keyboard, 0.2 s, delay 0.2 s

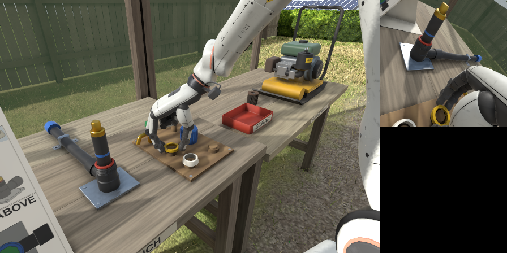R -58 384 589, 0 100 0, -100 0 5, 39, tips 22 35 177, 34 94 178, 9 97 178, -14 58 82, -31 59 74. Base. Camera 427, 0 48 88, 100 0 0

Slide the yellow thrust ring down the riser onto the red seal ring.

> a2 r40 s2 x15 thumb -1 2 0 middle 0 -1 0
